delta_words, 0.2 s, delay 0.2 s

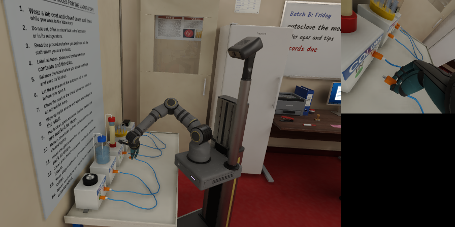R -208 754 1228, -20 98 -4, 32 10 94, 7, tips 12 29 104, 20 49 105, 4 48 105. Base. Camera 813, 2 34 94, 100 -5 0

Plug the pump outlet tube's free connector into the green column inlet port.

R left 16 down 4 near 3 tipnear 1 ccw 8 tipleft 1 close 7t502514495i499492497m500494497 B500500500
